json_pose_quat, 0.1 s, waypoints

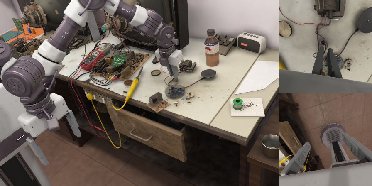R 370 75 197, 0 0 -100, 0 -100 0, 104. L 326 673 37, 1 14 -99, 100 -8 0, 12. Camera 946 -124 690, -61 56 -57, 76 62 -20
{"right": {"position": [0.370, 0.075, 0.197], "rotation": [0.001, 1.000, 0.000, -0.001], "gripper": 0.104}, "left": {"position": [0.326, 0.673, 0.037], "rotation": [0.049, -0.733, -0.676, -0.052], "gripper": 0.012}}

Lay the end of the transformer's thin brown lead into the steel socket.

{"right": {"position": [0.370, 0.076, 0.197]}, "left": {"position": [0.326, 0.673, 0.043], "rotation": [0.045, -0.733, -0.676, -0.048], "gripper": 0.054}}
